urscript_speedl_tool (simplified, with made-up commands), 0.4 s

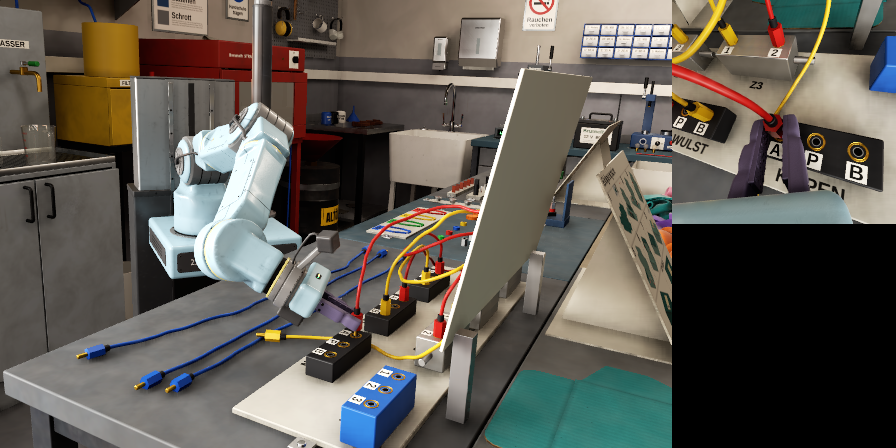R 36 332 781, 88 46 -11, -12 1 -99, 15. Camera 393, 1 24 97, 100 -4 0

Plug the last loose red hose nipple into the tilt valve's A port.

speedl(in_tool([-0.044, 0.000, 0.022, 0.00, 0.00, 0.00]), a=5)
rq_move(255)
